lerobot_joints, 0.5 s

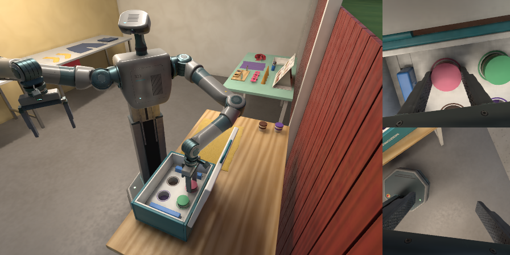R joints 29 108 -7 129 -63 97 -145, 329 -482 456, 0 0 -100, 0 -100 0, 128. L joints 75 19 -99 93 -106 77 -64, 578 34 75, 0 0 -100, 63 -78 0, 58. Torso joints 819. Base. Camera 1242 -291 974, -73 36 -58, 45 89 -1
{"right_j1.pos": 29.0, "right_j2.pos": 107.6, "right_j3.pos": -7.2, "right_j4.pos": 129.3, "right_j5.pos": -63.4, "right_j6.pos": 97.0, "right_j7.pos": -144.6, "right_grip.pos": 100, "left_j1.pos": 74.9, "left_j2.pos": 18.7, "left_j3.pos": -99.4, "left_j4.pos": 92.7, "left_j5.pos": -105.7, "left_j6.pos": 76.7, "left_j7.pos": -63.9, "left_grip.pos": 46, "t1.pos": 819.3, "forward.pos": 0.0, "left.pos": 0.0, "turn_left.pos": 0.0}

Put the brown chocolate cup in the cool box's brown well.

{"right_j1.pos": 29.0, "right_j2.pos": 107.6, "right_j3.pos": -7.2, "right_j4.pos": 129.3, "right_j5.pos": -63.4, "right_j6.pos": 97.0, "right_j7.pos": -144.6, "right_grip.pos": 100, "left_j1.pos": 75.9, "left_j2.pos": 19.3, "left_j3.pos": -98.8, "left_j4.pos": 94.3, "left_j5.pos": -105.0, "left_j6.pos": 77.4, "left_j7.pos": -63.2, "left_grip.pos": 57, "t1.pos": 819.4, "forward.pos": 0.0, "left.pos": 0.0, "turn_left.pos": 0.0}
